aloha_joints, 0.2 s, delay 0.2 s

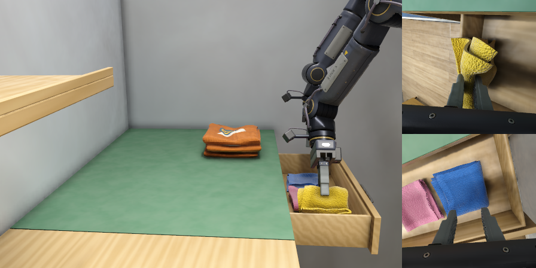R joints 55 45 21 106 -56 32 22, 370 -415 812, 2 7 -100, -25 -97 -7, 37. L joints -56 91 -19 73 -15 60 62, 376 -62 781, 0 54 -84, 1 -84 -54, 13. Torso joints 585. Base. Camera 545 964 1192, 13 -96 -25, -99 -13 -2
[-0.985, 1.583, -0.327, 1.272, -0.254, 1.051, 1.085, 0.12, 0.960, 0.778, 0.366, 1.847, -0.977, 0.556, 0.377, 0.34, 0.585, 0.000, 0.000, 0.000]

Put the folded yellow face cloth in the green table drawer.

[-0.965, 1.622, -0.310, 1.236, -0.244, 1.000, 1.086, 0.07, 0.960, 0.778, 0.366, 1.847, -0.977, 0.556, 0.377, 0.34, 0.585, 0.000, 0.000, 0.000]
